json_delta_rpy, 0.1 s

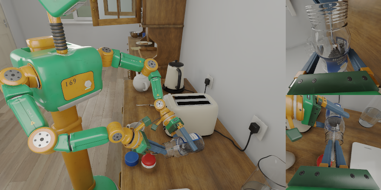R 460 124 905, 42 66 -62, 84 -55 -1, 10. L 537 207 889, 84 -24 -48, -42 26 -87, 73. Camera 692 -283 1419, -56 67 -49, 77 64 1

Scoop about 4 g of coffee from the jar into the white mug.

{"right": {"position": {"x": -2.1, "y": -4.0, "z": -1.3}, "rotation": {"roll": 2.1, "pitch": -1.8, "yaw": 0.2}, "grip": 0.00}, "left": {"grip": 0.80}}
